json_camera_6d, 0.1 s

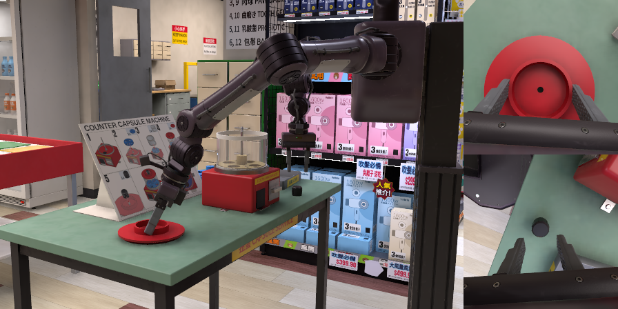R 223 47 1748, -1 99 16, -100 -1 1, 46. L -205 177 1325, -44 89 13, -4 -16 99, 88. Base. Camera 420, 1 -99 -16
{"right": {"position": [0.223, 0.047, 1.748], "rotation": [-0.011, 0.157, -0.988, -1.000, -0.010, 0.009], "gripper": 0.046}, "left": {"position": [-0.205, 0.177, 1.325], "rotation": [-0.898, -0.428, -0.104, -0.038, -0.160, 0.986], "gripper": 0.088}, "base": [0.000, 0.000, 0.000]}

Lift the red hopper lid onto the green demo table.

{"right": {"position": [0.222, 0.047, 1.748], "rotation": [-0.011, 0.157, -0.988, -1.000, -0.009, 0.009], "gripper": 0.046}, "left": {"position": [-0.205, 0.177, 1.325], "rotation": [-0.898, -0.428, -0.104, -0.037, -0.162, 0.986], "gripper": 0.106}, "base": [0.000, 0.000, 0.000]}
